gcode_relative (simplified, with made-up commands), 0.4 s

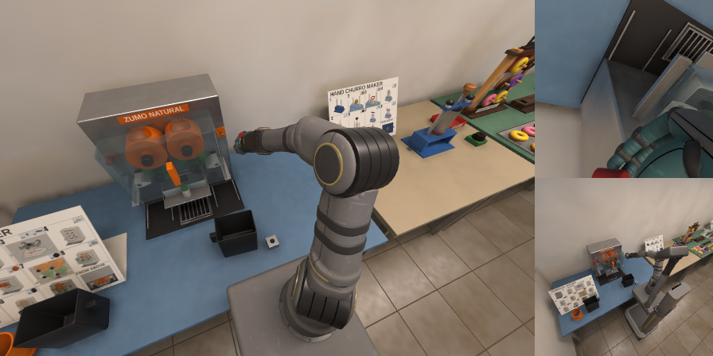R 603 1 296, 97 -20 -14, 1 61 -80, 14, tips 13 24 105, 18 50 105, 3 52 105. Base. Camera 11 131 786, 60 -23 -77, -36 -93 0

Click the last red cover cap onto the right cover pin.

G91 G1 X-9.7 Y31.2 Z9.7 A-17.1 B-1.1 C17.7 S0.0
M100 (thumb) -1.0 -2.1 0.1
M100 (index) 0.9 2.3 0.6
